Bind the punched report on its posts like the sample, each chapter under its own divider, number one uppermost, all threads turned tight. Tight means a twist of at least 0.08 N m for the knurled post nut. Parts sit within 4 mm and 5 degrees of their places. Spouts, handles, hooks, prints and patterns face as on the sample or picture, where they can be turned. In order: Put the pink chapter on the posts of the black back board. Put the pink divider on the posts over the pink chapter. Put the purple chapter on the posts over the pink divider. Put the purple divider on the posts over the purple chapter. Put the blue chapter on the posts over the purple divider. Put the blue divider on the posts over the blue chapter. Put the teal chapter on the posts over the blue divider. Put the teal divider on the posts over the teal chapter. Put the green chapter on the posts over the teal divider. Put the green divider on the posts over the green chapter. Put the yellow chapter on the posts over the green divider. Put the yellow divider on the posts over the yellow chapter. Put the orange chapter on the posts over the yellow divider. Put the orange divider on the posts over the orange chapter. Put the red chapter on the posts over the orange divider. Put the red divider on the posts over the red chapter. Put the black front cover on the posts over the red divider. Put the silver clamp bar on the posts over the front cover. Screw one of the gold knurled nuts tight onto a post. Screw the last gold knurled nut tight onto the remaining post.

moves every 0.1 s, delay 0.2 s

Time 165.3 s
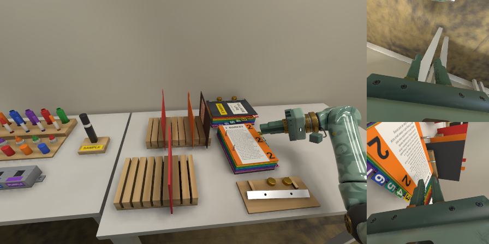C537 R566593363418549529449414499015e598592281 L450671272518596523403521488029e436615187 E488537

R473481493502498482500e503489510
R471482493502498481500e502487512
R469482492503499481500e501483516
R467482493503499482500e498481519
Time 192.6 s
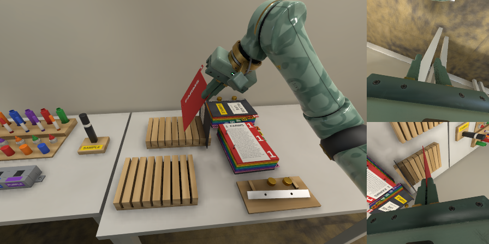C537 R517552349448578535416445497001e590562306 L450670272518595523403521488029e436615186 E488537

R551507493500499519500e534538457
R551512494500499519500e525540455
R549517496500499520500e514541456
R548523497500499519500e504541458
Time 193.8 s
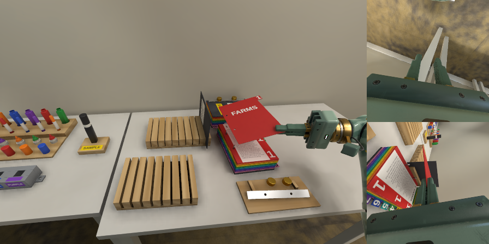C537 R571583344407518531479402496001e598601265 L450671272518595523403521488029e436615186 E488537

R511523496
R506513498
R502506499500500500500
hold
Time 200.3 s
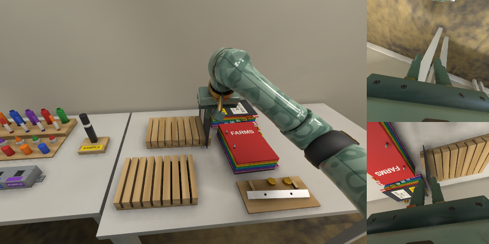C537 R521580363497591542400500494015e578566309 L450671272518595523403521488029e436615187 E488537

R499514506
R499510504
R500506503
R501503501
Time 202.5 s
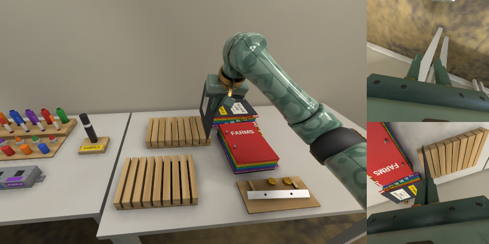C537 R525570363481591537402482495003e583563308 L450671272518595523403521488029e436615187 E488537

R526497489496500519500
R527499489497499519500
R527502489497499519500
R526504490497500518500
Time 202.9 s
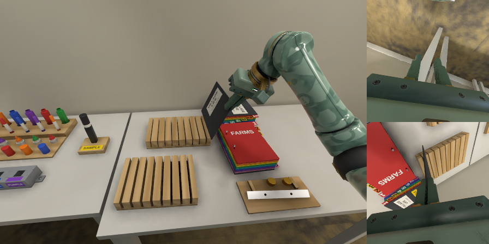C537 R536569359457584532411455497003e595570300 L450671272518595523403521488029e436615187 E488537

R526507491498500518500e517525472
R525509491499499519500e511528471
R525512491499499519500e507529471
R524514491499499519500e504527472
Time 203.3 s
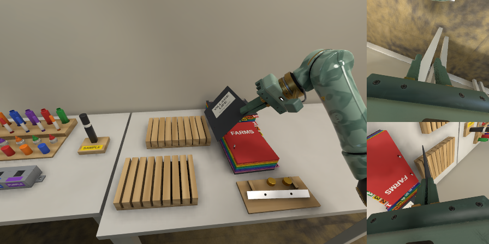C537 R547571355435570529426432498003e603580288 L450671272518595523403521488029e436615187 E488537

R524516491499499519500e500527472
R524518491500500519500e496527473
R525520490500500519500e493525474
R525523490500500519500e492523476
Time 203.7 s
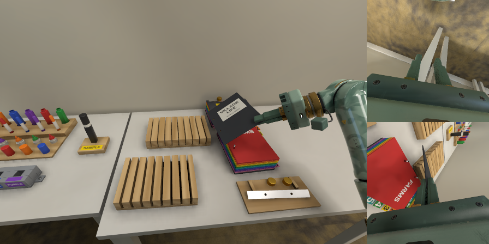C537 R557578351418549528448415497003e603591276 L450670272518595523403521488029e436615186 E488537

R526524489500500518500e492520477
R527525487499501518500e493517478
R526522487499501516500
R523519488500501513500
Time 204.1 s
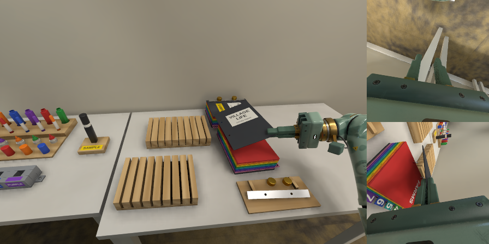C537 R568587346408525529473404498003e600600266 L450670272518595523403521488029e436615186 E488537

R516513491500501508500
R509507495500501505500
R504502498
hold
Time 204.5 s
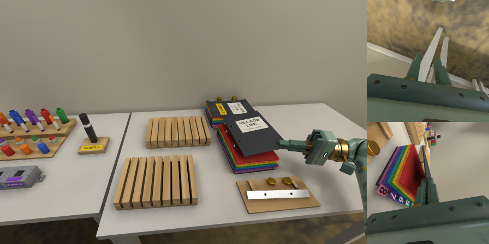C537 R576593342406513531486401498003e599602261 L450671272518595523403521488029e436615187 E488537

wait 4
R499499500
hold
hold
hold
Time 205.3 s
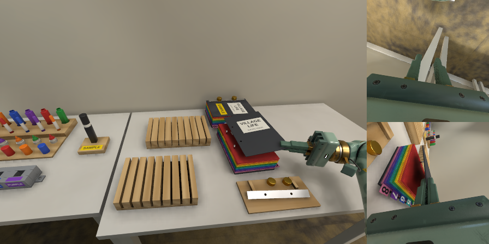C537 R576594342406512531487401498003e600602261 L450671272518595523403521488029e436615187 E488537

R496499499
R492500498
R490501498
R490502498
R492502498
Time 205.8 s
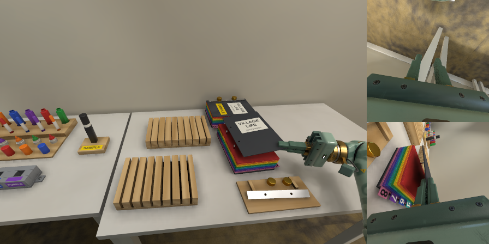C537 R573594342406512531487401498003e598603260 L450671272518595523403521488029e436615187 E488537

R495503499
R498504499
R500504499
R500505499
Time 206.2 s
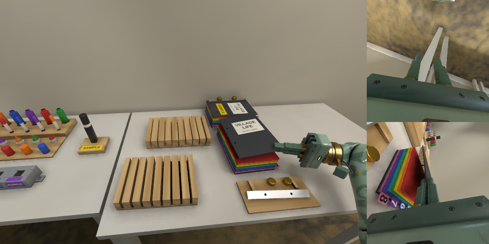C537 R571595342406512531487401498003e597605259 L450671272518595523403521488029e436615187 E488537

R500505500e496502502
R500506500e496502502
R500506500e497502501
R500505499e498501500
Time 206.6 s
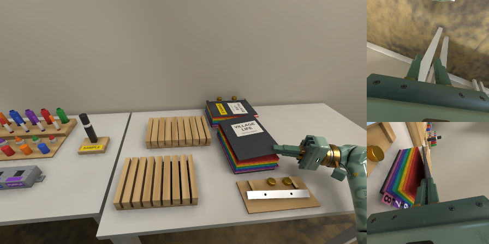C537 R571598342406512531487401498003e595605259 L450671272518595523403521488029e436615187 E488537

Re499500501
hold
hold
R500498500499500501500
R500498501497500502511
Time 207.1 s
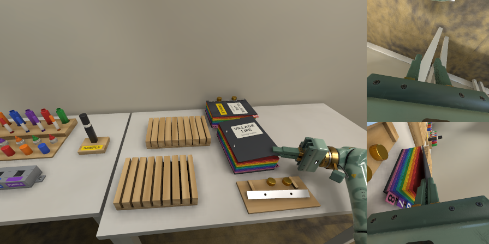C537 R571599342406512531487401498003e595606259 L450671272518595523403521488029e436615187 E488537

R500498501497500502500
R500499500498500502500
hold
R502499499
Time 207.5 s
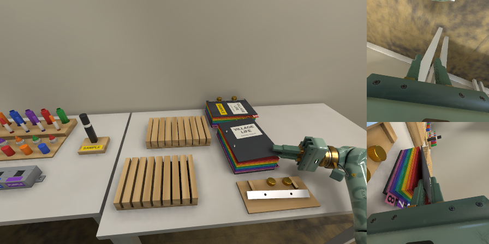C537 R571599342405511530489401502014e596605260 L450671272518595523403521488029e436615187 E488537

R507499498
R513499496
R517499494499500498500
R518498493497500496506
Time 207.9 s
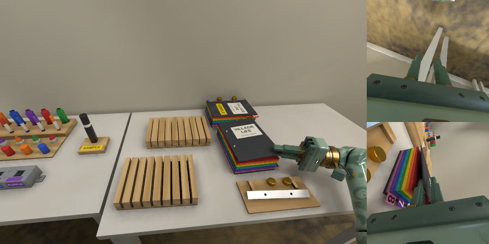C537 R573599341405511530490401502014e597604259 L450671272518595523403521488029e436615187 E488537

R512498494495501492500
R504498495493502488504
R497498496491503485500e510494494
R493498496490502484505e511493497
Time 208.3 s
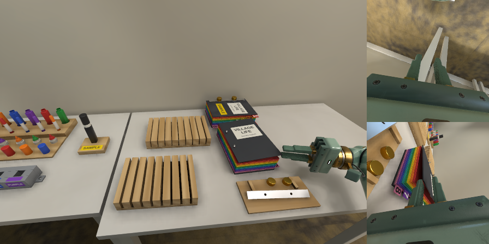C537 R579598339407520530481402507023e603601256 L450671272518595523403521488029e436615187 E488537

R491498497490502484500
R491497497490502484500
R491497497490502483500
R491498496490502483500
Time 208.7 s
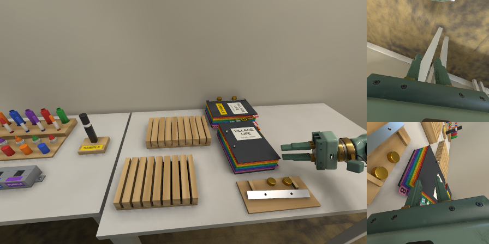C537 R576597338415545529460411522028e609596255 L450670272518596523403521488029e436615186 E488537

R491498496489502483500
R491498496489502484500e516475512
R491497496490501484500e514473515
R490497496490501484500e513470517
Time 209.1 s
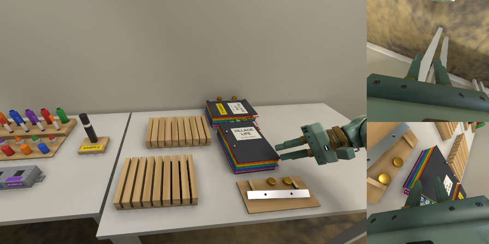C537 R572597336430568522441428536028e616587258 L450670272518596523403521488029e436615186 E488537

R490498495490501484500e513467519
R491498495490500484500e509468522
R490497494490500484500e504470525
R490496494490500484500e497475528
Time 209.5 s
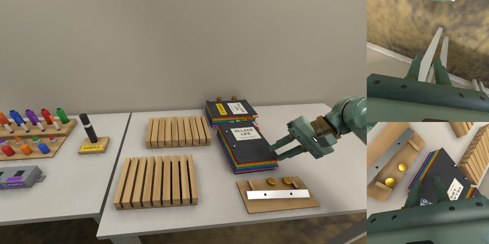C537 R568596335448585511427449547028e621574267 L450671272518596523403521488029e436615187 E488537

R489497493490500484500
R489497494491500485500
R491497496493500489500
R494497498495500493500
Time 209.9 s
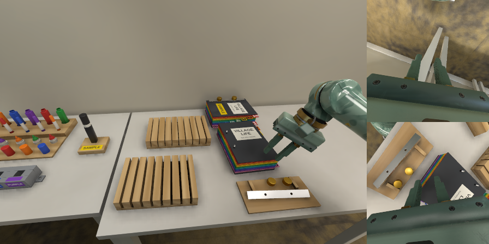C537 R564595332469595498418475552028e619565278 L450671272518596523403521488029e436615187 E488537

R497498498
R498499499499500499500
hold
hold
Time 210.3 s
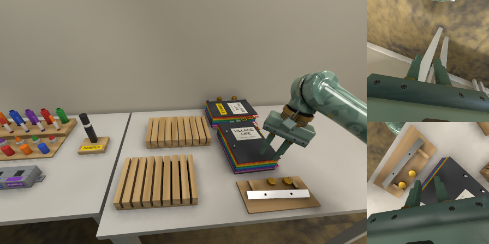C537 R562594331478597492417486553028e617564282 L450671272518595523403521488029e436615186 E488537

R501499499503499501500
R502498497506498501500
R505499496510496501500
R507500496514495501500
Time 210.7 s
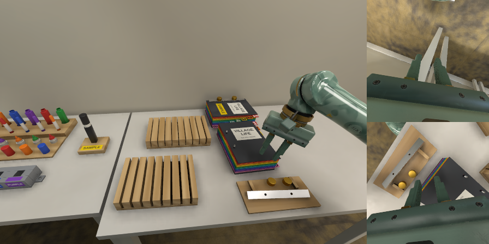C537 R562594331478597494416484552028e618564280 L450671272518595523403521488029e436615186 E488537

R509503496516493501500e514506472
R511506497517491499500
R512508498516490498500
R512509499515489496500
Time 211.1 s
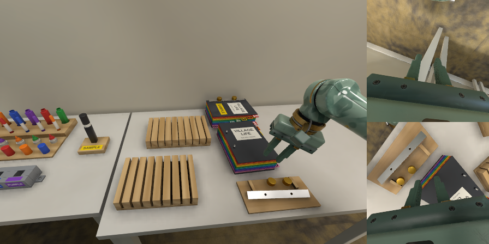C537 R565595330476596512413474541028e623566270 L450671272518595523403521488029e436615187 E488537

R513510499514487495500
R513511499513487494500
R513511498511486493500
R512510497509485491500e492525483
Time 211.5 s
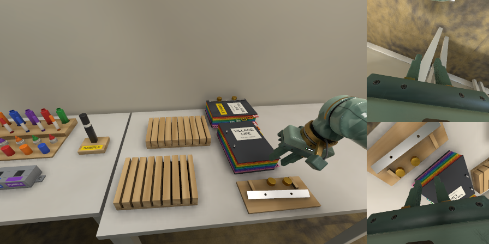C537 R570599329478593529406472519028e624573259 L450671272518595523403521488029e436615187 E488537

R511510497507485491500
R510510496506484491500
R510510495504484491500
R508509493503483491500
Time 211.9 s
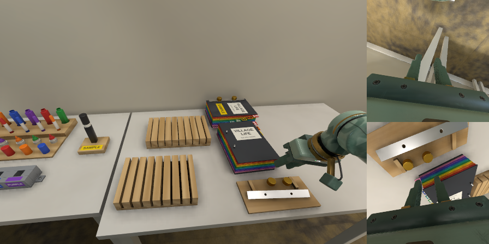C537 R575603328482591536402482496028e621582252 L450670272518595523403521488029e436615186 E488537

R506507492502483491500
R504505491501483491500e498505493
R502503490501483491500
R500502489500483491500
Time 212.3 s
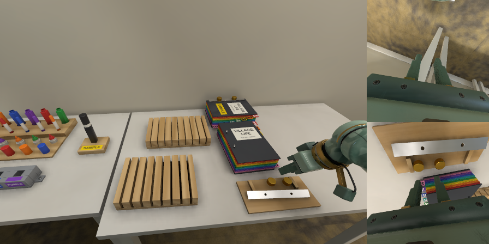C537 R578607325485592536404496471028e620585248 L450670272518595523403521488029e436615186 E488537

R498500489499483491500
R496499490498482492500
R495498491497482492500e506490507
R494497492497482493500
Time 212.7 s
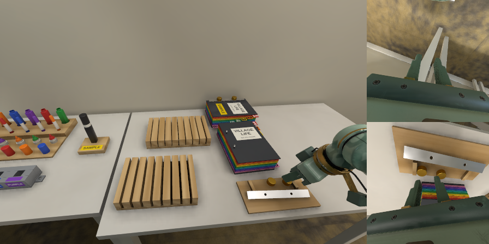C537 R578607321488594533415507448028e622583248 L450671272518595523403521488029e436615187 E488537

R493497492497483493500
R493497493496483493500
R493497493496482494500
R493498494496482495500e503487512
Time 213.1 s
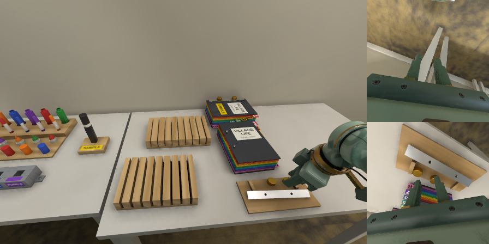C537 R575606318491596526432513428028e624577252 L450670272518595523403521488029e436615186 E488537

R493498494495482495500e502489514
R493498495495482494500
R493499496495482495500
R493499496495482495500
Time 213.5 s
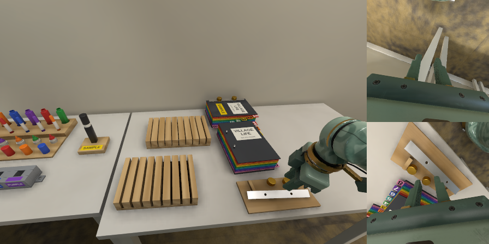C537 R572605315493598517454512412028e625571258 L450670272518596523403521488029e436615187 E488537

R493499497494482496500e497495516
R493500498494482496500e494500517
R493501498494483497500e492502516
R493501499494484497500
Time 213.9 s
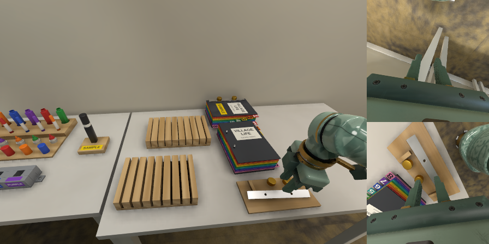C537 R570605314497600508479507402028e624569265 L450670272518595523403521488029e436615187 E488537

R495501499496488498500
R496501500497492498500
hold
R499499500500499500500
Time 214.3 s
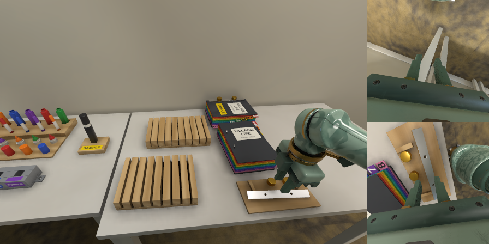C537 R567606314500600501500501400028e622569270 L450671272518595523403521488029e436615186 E488537

hold
hold
R500506498
R500512497
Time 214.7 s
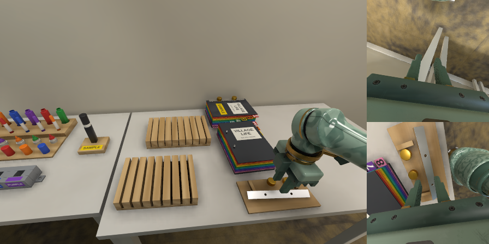C537 R567606314500600500502500400028e622569270 L450671272518595523403521488029e436615187 E488537

R500517497
R500518498e495516493
R500518499e494517493
R500516500
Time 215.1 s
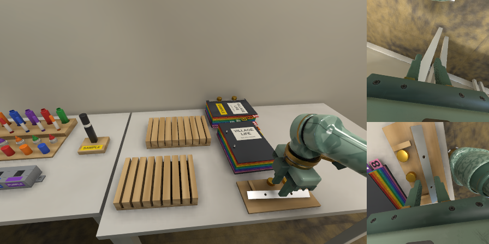C537 R567611313500600500502500400028e621574268 L450671272518595523403521488029e436615187 E488537

R500512500
R500508500
hold
hold
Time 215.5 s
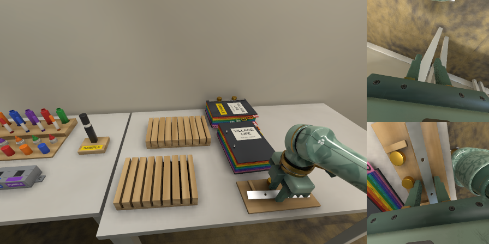C537 R567618313500600500502500400028e619579265 L450671272518595523403521488029e436615187 E488537

hold
R499500499500500500472
hold
hold
R500499500
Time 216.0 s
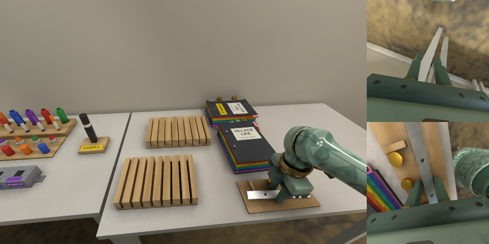C537 R567618313500600500502500400028e619579265 L450671272518595523403521488029e436615187 E488537

hold
hold
hold
hold
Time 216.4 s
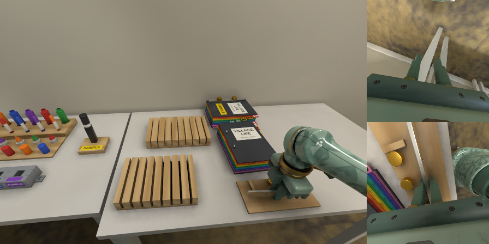C537 R567618313500600500502500400006e619579265 L450671272518595523403521488029e436615187 E488537

hold
hold
R501498498498499500500
R501497495495499500500
R501497491491498499500
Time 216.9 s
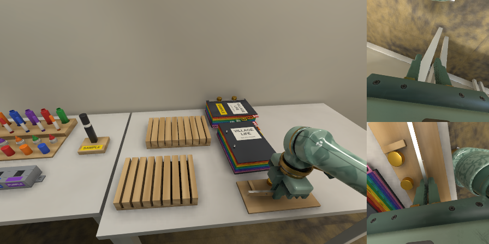C537 R567618312500600499502499400006e619578266 L450671272518595523403521488029e436615187 E488537

R501497488488497499500
R502497487484497499500
R502498488482497499500
R501499491483498499500
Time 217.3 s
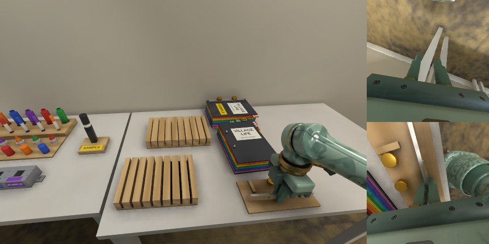C537 R567617308502598483506482402006e620573270 L450671272518595523403521488029e436615187 E488537

R500499494485499499510
R500499498491499499506e497492512
R500499501497500500504
R500498503
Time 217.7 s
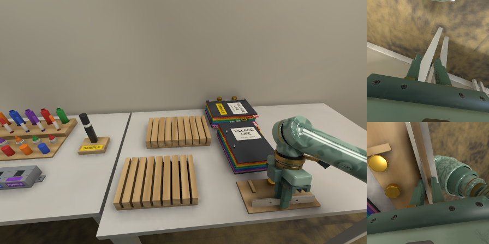C537 R567617306504593463508463408012e618570276 L450671272518596523403521488029e436615186 E488537

R500498503500500500510e500494504
R499498504e500493505
R499498504500500500506e499495504
R500498504
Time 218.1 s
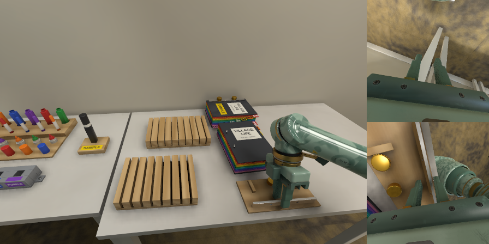C537 R567616307504593462508462408026e618567278 L450670272518595523403521488029e436615186 E488537

R500498503
R500496502
R500493501501500500500
R500490500505500500500
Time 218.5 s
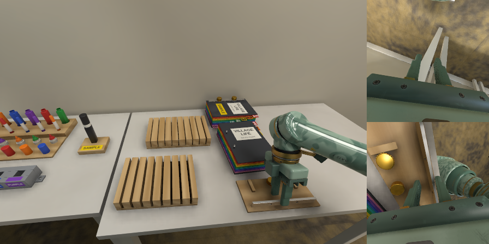C537 R567615308503593462508462408032e618567279 L450671272518595523403521488029e436615187 E488537

R501489500509500501500
R502489499513500501500
R503490499516500501500
R503491500517500502500
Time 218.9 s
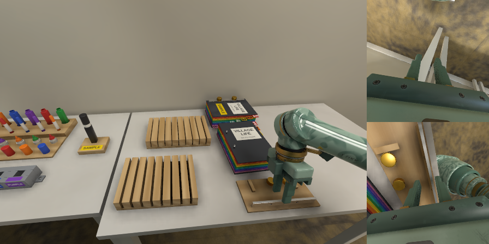C537 R568611309503596473508473404032e621564276 L450671272518595523403521488029e436615187 E488537

R502491500516500502500
R501492500513500501500
R501494500509500501500
R501497500505500501500
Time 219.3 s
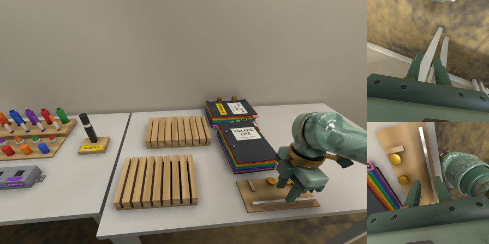C537 R569608309501600496508496400032e626558268 L450671272518595523403521488029e436615187 E488537

hold
hold
hold
hold
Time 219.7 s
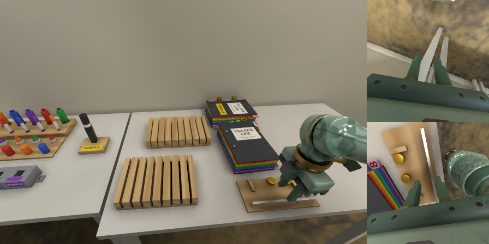C537 R569607309500600500508500400032e628555266 L450671272518595523403521488029e436615187 E488537

R500505499500501500500
R500509498500502500500
R500513499
R500514500
R500514500
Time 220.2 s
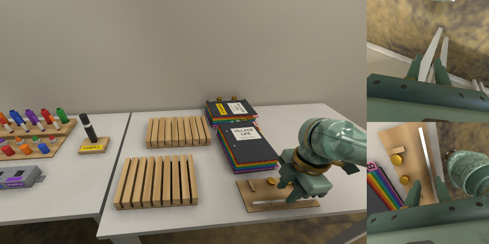C537 R569610309500600500506500400032e628556266 L450671272518595523403521488029e436615187 E488537

R500510500
R500506502
R500502504
R499500505
